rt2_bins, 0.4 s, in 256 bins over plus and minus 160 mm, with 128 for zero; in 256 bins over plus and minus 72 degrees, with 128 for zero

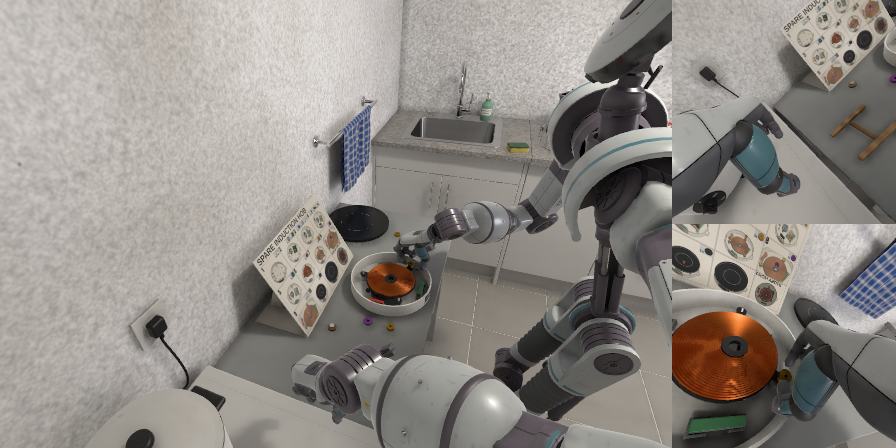R 455 -148 832, 1 0 -100, 90 -43 1, 15, tips 24 33 133, 26 83 135, 9 54 91. L 522 501 956, 1 0 -100, -95 31 -1, 50, tips 21 -10 153, 21 -106 155, 8 -54 93. Base. Camera 301 879 1702, 33 -76 -56, -93 -37 -4

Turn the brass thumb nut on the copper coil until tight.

0 129 130 127 128 128 205 223 128 128 128 128 128 128 128 128 128 128 128 128 128 128 128 149 128 128 128 128 128 128 128 128 128 128 128 128
